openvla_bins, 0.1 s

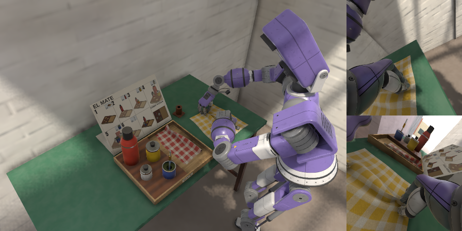R 199 -15 1681, -1 73 68, -80 41 -45, 9, tips 15 26 125, 21 48 125, 4 53 126, -12 48 122. L 330 95 1565, 1 73 69, -54 58 -61, 0, tips 13 -49 123, 22 -49 125, 3 -49 125, -12 -47 122. Base. Camera 1154, 0 -73 -68

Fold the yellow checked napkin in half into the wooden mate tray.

128 128 128 128 128 128 0 129 139 124 127 122 125 129 125 126 128 128 128 128 128 128 128 128 128 0 128 128 128 128 128 128 128 128 128 128 128 128 128 128 128
